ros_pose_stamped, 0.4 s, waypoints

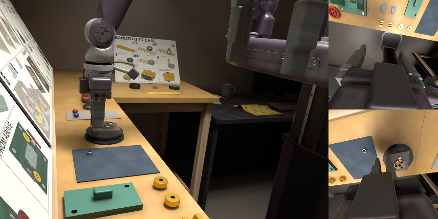R 500 -179 67, -1 0 -100, 1 -100 0, 18. L 357 210 287, 0 0 -100, 0 -100 0, 94. Base. Camera 600 475 304, -39 -88 -28, -92 37 10
right_pose: {position: {x: 0.4998, y: -0.1786, z: 0.0667}, orientation: {x: 1.000, y: 0.006, z: -0.003, w: 0.002}}
right_gripper: {position: 0.0184}
left_pose: {position: {x: 0.3565, y: 0.2095, z: 0.2873}, orientation: {x: -1.000, y: 0.000, z: 0.001, w: 0.000}}
left_gripper: {position: 0.0940}
base: {forward: 0.0000, left: 0.0000, turn_left: 0.000}

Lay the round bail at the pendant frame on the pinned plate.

right_pose: {position: {x: 0.5323, y: -0.1206, z: 0.0427}, orientation: {x: 1.000, y: 0.006, z: -0.001, w: 0.000}}
left_pose: {position: {x: 0.3564, y: 0.2100, z: 0.2872}, orientation: {x: -1.000, y: 0.000, z: 0.000, w: 0.000}}
base: {forward: 0.0002, left: 0.0001, turn_left: 0.000}
